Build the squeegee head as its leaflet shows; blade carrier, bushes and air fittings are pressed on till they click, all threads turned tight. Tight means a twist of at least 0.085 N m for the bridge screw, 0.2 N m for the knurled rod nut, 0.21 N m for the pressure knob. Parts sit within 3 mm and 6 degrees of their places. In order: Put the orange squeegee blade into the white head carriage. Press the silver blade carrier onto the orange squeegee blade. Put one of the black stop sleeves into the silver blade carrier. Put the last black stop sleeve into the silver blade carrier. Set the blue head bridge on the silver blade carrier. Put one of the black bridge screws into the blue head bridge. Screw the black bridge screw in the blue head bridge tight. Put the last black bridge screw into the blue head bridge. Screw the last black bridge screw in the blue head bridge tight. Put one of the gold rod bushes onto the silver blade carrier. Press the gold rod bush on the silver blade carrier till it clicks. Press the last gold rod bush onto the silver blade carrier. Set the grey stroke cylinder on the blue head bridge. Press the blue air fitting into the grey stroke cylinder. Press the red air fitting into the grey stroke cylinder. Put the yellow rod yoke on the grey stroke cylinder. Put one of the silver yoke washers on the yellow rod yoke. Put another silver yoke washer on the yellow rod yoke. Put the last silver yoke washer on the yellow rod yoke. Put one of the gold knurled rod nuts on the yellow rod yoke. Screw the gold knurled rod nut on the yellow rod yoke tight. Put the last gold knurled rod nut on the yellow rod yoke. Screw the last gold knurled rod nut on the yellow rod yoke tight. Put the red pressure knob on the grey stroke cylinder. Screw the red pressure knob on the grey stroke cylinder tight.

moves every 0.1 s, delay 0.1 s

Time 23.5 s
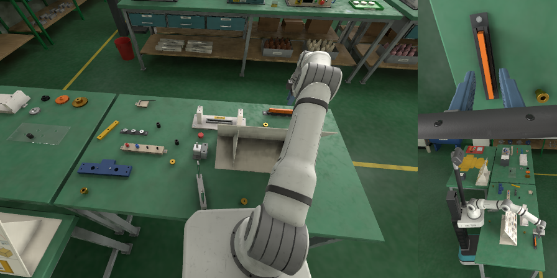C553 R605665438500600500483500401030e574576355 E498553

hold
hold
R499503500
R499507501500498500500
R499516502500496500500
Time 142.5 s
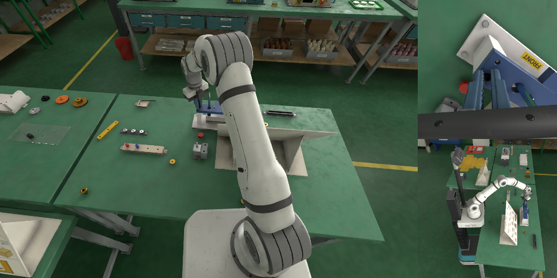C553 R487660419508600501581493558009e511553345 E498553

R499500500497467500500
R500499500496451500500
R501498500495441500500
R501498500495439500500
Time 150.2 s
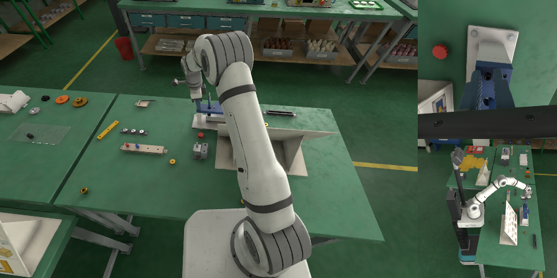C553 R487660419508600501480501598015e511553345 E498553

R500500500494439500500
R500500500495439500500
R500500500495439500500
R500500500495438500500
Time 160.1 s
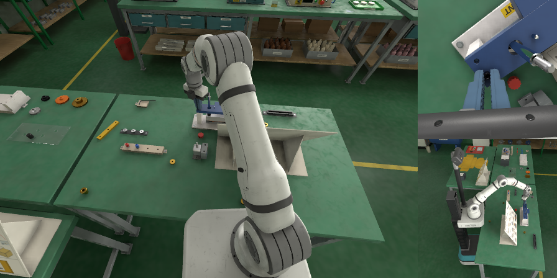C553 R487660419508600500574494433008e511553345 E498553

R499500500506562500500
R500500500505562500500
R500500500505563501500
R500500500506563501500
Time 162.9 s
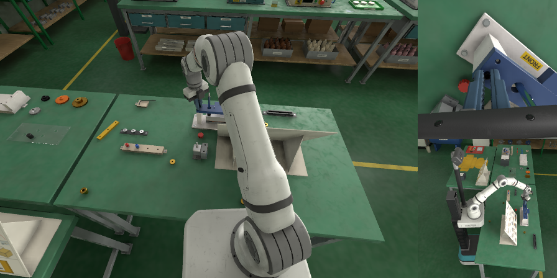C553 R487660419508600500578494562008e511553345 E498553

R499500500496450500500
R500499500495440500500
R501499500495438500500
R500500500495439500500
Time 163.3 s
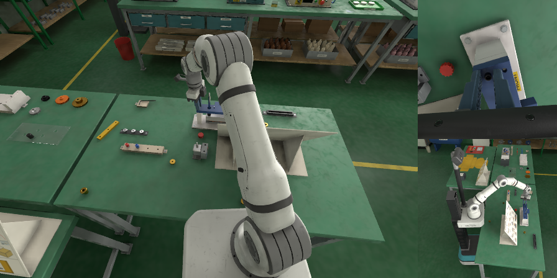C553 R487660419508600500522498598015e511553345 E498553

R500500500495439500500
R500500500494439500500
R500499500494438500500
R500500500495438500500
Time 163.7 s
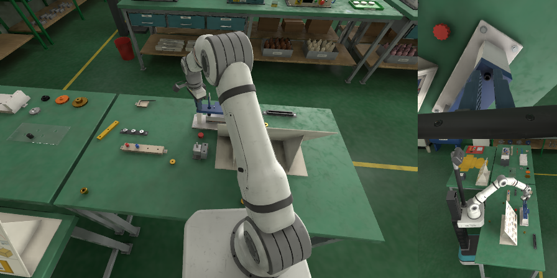C553 R487660419508600500441505581015e511553345 E498553

R500500500495439500500
R500500500495439500500
R500499500495439500500
R500500500495438500500
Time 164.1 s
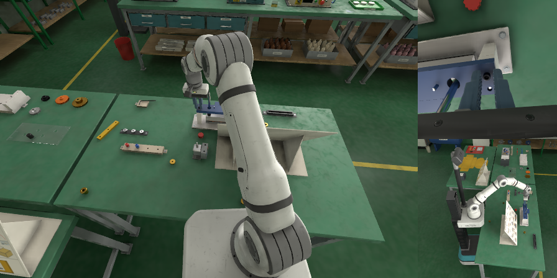C553 R487660419508600500401508508015e511553345 E498553

R500499499495438499500
R500500500495439499500
R499500500494439499500
R500500500494439500500
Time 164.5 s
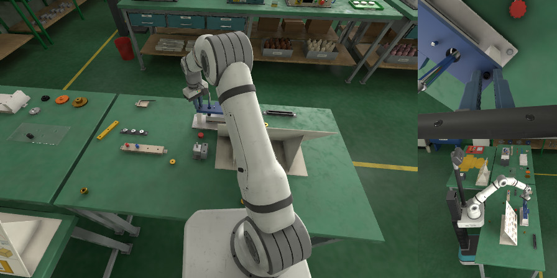C553 R487660419508600501429506430015e511553345 E498553

R500500500495438500500
R500499499495439500500
R500499499495439500500
R500500500495439500500
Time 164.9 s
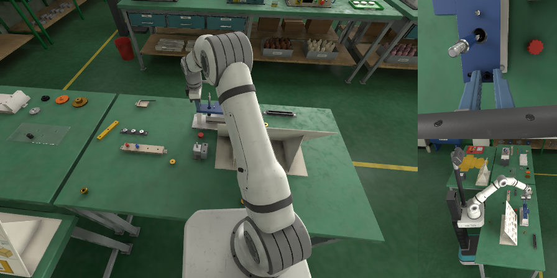C553 R487660419508600500506500400015e511553345 E498553

R500500500495438500500
R500500499495438500500
R500499499495442500500
R500500500497462500500
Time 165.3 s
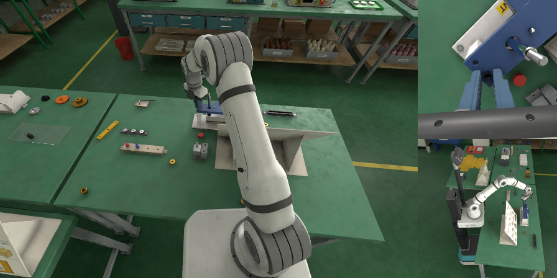C553 R487660419508600500579494439015e511553345 E498553

hold
R500500500
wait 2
R500500499500500500485
hold
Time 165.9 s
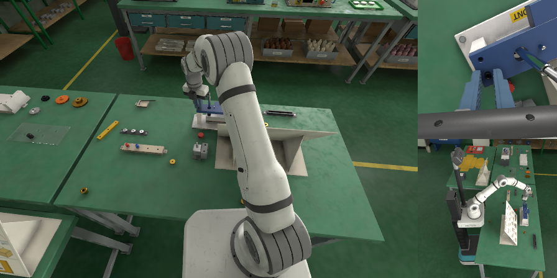C553 R487660419508600501591493459015e511553345 E498553

hold
R500499500
hold
hold
R499499501501513500500
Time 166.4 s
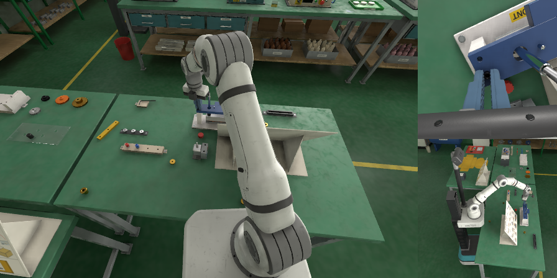C553 R487660419508600500591493459008e511553345 E498553

R499500501503535500500
R499500501505554500500
R500500501506561500500
R500500501505562500500
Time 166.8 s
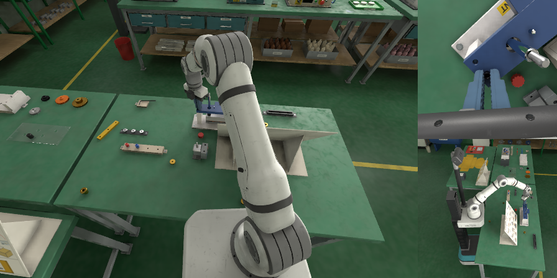C553 R487660419508600500567495426008e511553345 E498553

R500500500505561500500
R500500500505561500500
R501500500506561500500
R501500500505562500500
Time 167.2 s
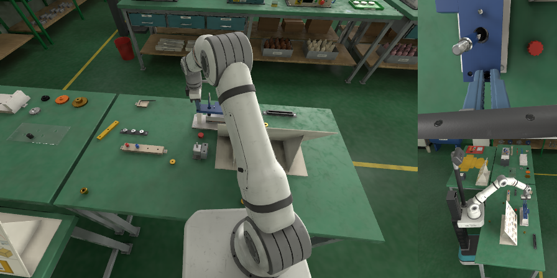C553 R487660419508600500488501401008e511553345 E498553

R501500499505562500500
R501500499505562500500
R500500498506562500500
R500500498505562500500
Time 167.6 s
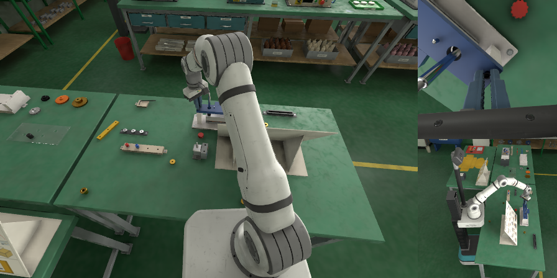C553 R487660420508600500417507444008e511553345 E498553

R500500498505561500500
R500500498504561500500
R499500498505561500500
R499500498505562500500
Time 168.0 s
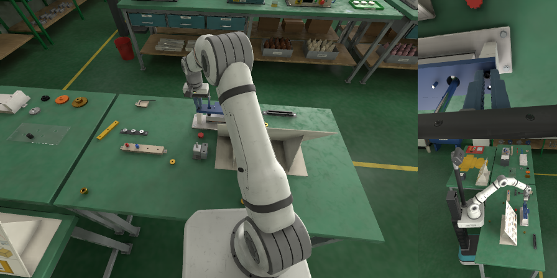C553 R487660420508600501404508526008e511553345 E498553

R499500498505562500500
R498500498505562501500
R498500498506561501500
R498500498506561500500
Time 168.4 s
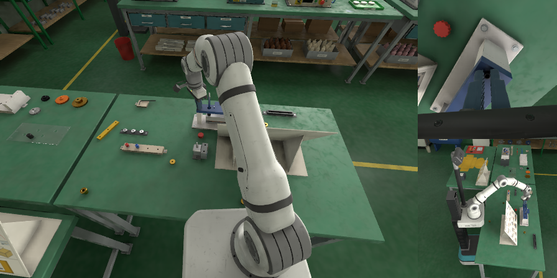C553 R487660419509600500457504590008e511553345 E498553

R498500499505561500500
R498500499504549501500
R498500499503527501500
hold
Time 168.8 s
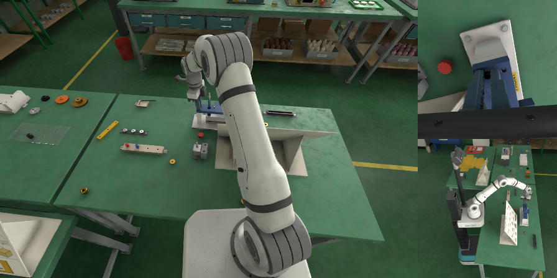C553 R487660419509600500534497594009e511553345 E498553

hold
hold
R499500499501514500500
R499500499502529500500
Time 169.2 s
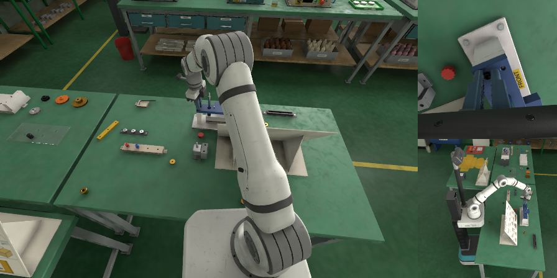C553 R487660419508600501541496591009e511553345 E498553

R499500499503537500500
R499500499503535500500
R499500499502523500500
R499500499501510500500
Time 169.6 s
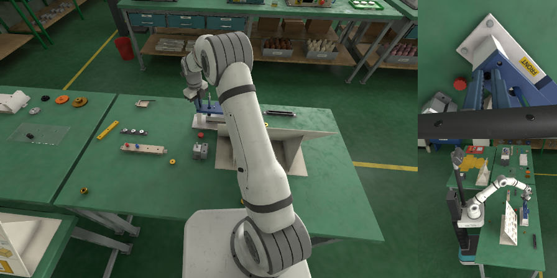C553 R487660419508600500576493565009e511553345 E498553

hold
hold
R499500499500499500510
hold
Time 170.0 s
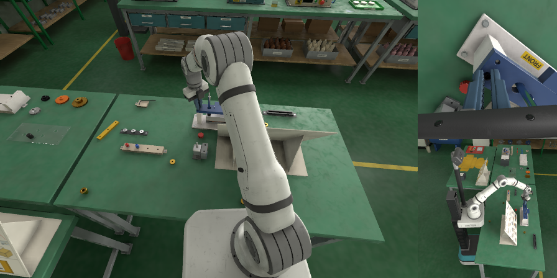C553 R487660419508600501581493558008e511553345 E498553

hold
hold
hold
R500498500
R500496500
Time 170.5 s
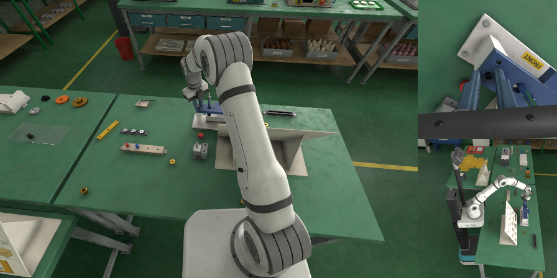C553 R487660419508600501581493558018e511553345 E498553

R500491500
R500486500
R502481503500500501500
R506480507501500501500
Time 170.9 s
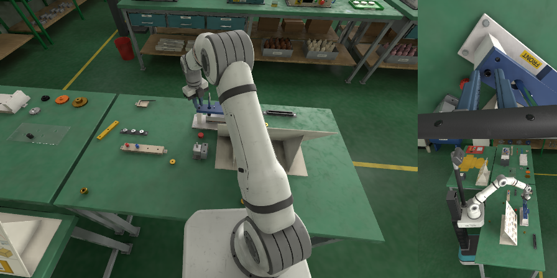C553 R487657419508600501581493558018e511552344 E498553

R516483517502501502500
R527488525503502503500
R537494533504502504500
R544498537505502505500
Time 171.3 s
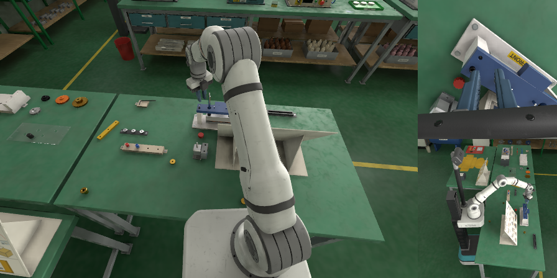C553 R492650425506600503582494557018e515551344 E498553

R547500537506502505500
R550500535507502505500
R552499530507501505500
R555499523506501505500
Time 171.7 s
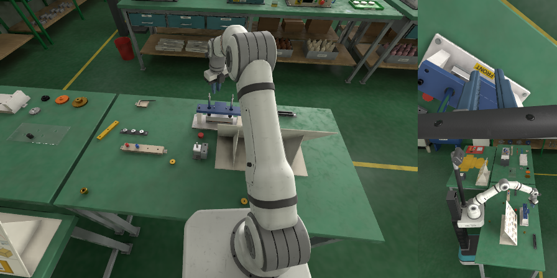C553 R510650440499599510584495555018e526555350 E498553

R557500514506502505500
R558499505506502505500
R556499493507502505500
R554500483507502504500
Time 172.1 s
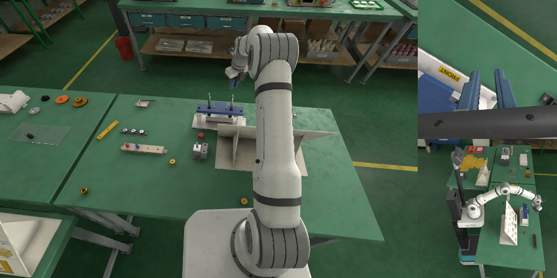C553 R533650447492598518585497552018e539555351 E498553

R550505473506502504500
R546509468506502504500
R541517464506502505500
R538523461506502505500
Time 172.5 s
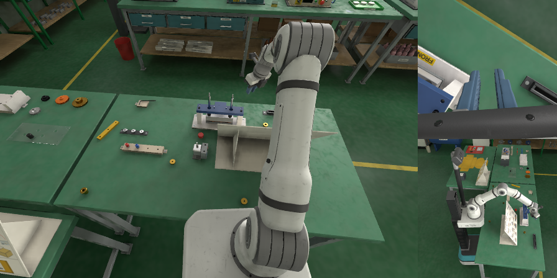C553 R554652439486595527587498550018e551547344 E498553

R535527460506502504500
R533528461505502504500
R528525466505502503500
R523521473504501503500
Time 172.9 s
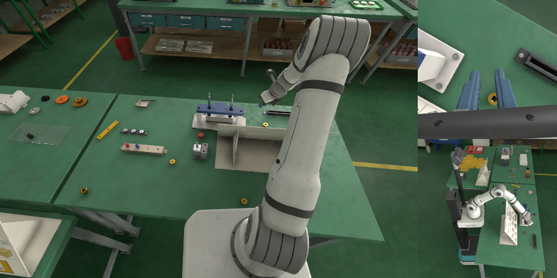C553 R568662424481591536588500547018e561543338 E498553

R514513483
R508507491501500501500
R503502497
R501501498
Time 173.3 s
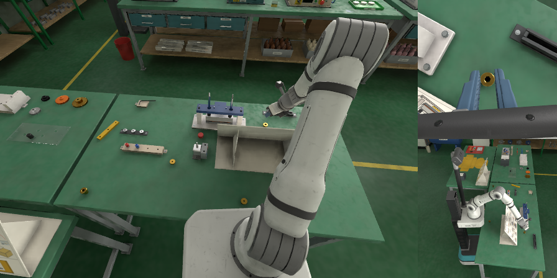C553 R575668416479589540589501546018e566544337 E498553

hold
hold
hold
R499502500500500500527
R499505500
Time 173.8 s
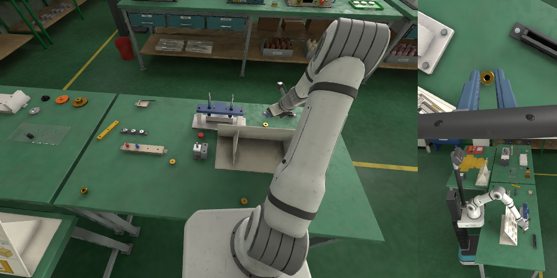C553 R576668415479589540589501546018e567544337 E498553

R499511499
R499516498
R498521497
R499523498
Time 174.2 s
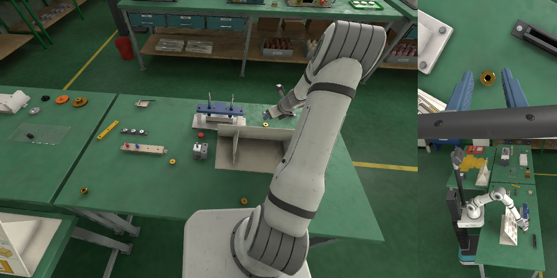C553 R575672415479589540589501546041e567546339 E498553

R499525499
R500524500
R500518500
R500510500
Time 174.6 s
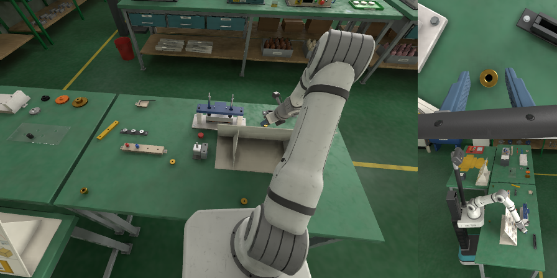C553 R575682415479589540589501546045e569552343 E498553

hold
R500501500
hold
hold
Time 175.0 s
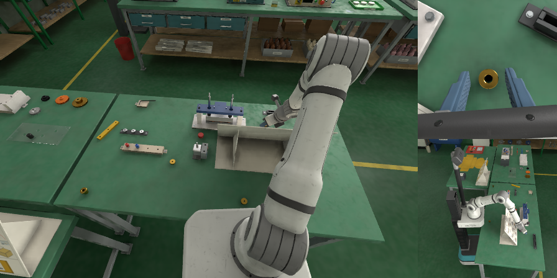C553 R575684415479589540589501546045e569554344 E498553

hold
R500499499500500500460
R500500499500500500460
R500500500500500500460
R500500500500500500466
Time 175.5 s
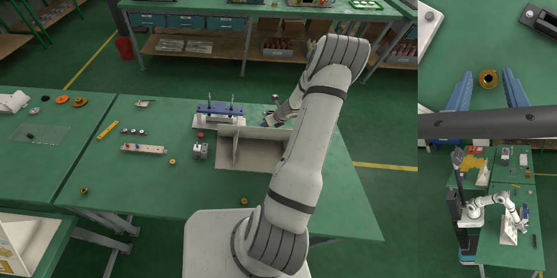C553 R575684415479589540589501546034e569554344 E498553

hold
hold
R500499500
R500498500
R500494500
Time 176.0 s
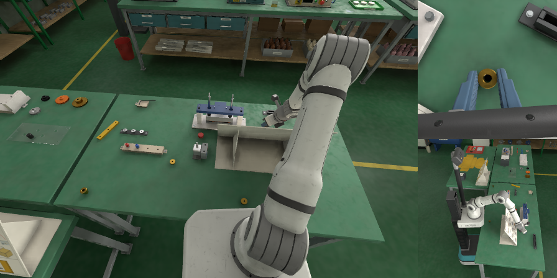C553 R575685415479589540589501546025e569554344 E498553

R500488500
R496479500
R491471499500499500500
R482464499500497500500
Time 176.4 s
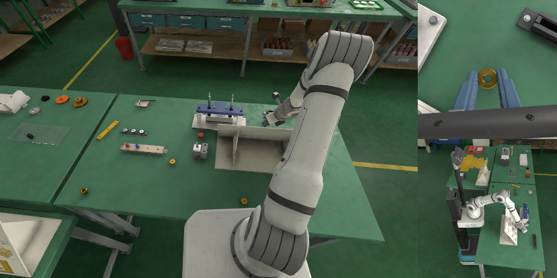C553 R574680415479589540589501546025e568551342 E498553

R474458499500496500500
R467455499500495500500
R463453499500495500500
R461453500500495501500
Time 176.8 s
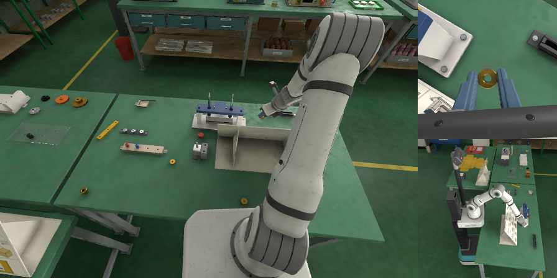C553 R565664414477589539587500550025e561540335 E498553

R461453499500495501500
R461453499500494500500
R461452499500494500500
R462454500500495501500
